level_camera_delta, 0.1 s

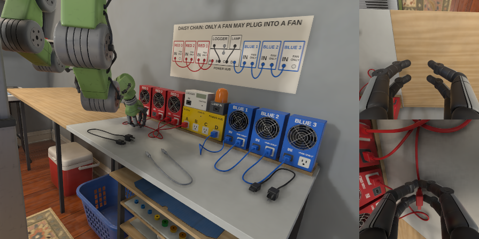R -178 316 1039, 23 84 49, -46 53 -71, 0, tips 18 -6 147, 18 5 145, -18 13 146, -18 -12 146. L -522 192 1167, 6 100 6, -75 0 66, 34, tips 18 25 146, 18 -25 146, -18 -25 147, -18 25 146. Base. Camera 344, 2 26 97, 100 -9 0

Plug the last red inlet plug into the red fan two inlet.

Rt500490498i500509500m500502499r500498499 L500500500500500500499t500501500i500499500m500500500r500500500 B500500500
